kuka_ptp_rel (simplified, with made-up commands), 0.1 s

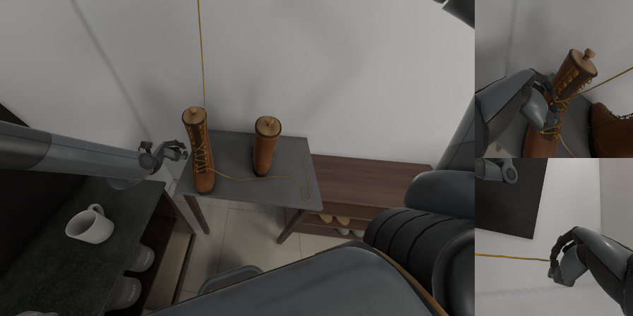R joints 118 78 -94 84 32 47 31, 591 -79 766, 71 70 -7, -61 66 44, 0, tips 17 38 108, 24 51 110, 6 44 65, -13 42 58. L joints 113 56 -134 121 161 32 42, 574 56 184, 17 -87 -46, -94 -29 19, 4, tips 17 -32 107, 25 -61 109, 6 -44 75, -13 -40 67. Torso joints 634. Base. Camera 125 -21 630, 62 -17 -76, -27 -96 0

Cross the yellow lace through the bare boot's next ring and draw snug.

R: PTP_REL {A1 0.35, A2 -0.44, A3 -0.09, A4 -1.23, A5 -0.35, A6 0.55, A7 0.84}
L: PTP_REL {A1 0.34, A2 0.92, A3 -0.44, A4 0.84, A5 -0.33, A6 -0.04, A7 -0.21}
L: GRIP(3.3)
